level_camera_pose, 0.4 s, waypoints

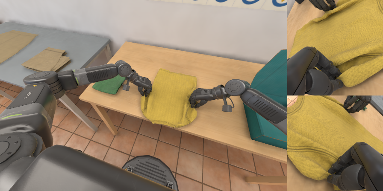R 277 549 331, 0 100 0, -89 0 45, 0, tips 15 39 126, 21 52 126, 4 49 125, -13 47 122, -28 49 109. L 0 551 415, 0 100 0, -100 0 -3, 0, tips 16 -38 125, 22 -52 126, 5 -50 125, -13 -48 122, -28 -49 109. Base. Head 18 51. Camera 567, -1 80 60, 100 1 0
R569637333500600500411500545000t500500500i500500500m500500500r500500500l500500500 L500638354500600500400500497000t500500500i500500500m500500500r500500500l500500500 B500500500 E500500

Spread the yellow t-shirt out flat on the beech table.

R572633330500600500411500546001t504536482i499480491m501493495r500501500 L497633353500600500400500497000t503465483i497519492m500507496r500499500l500499500
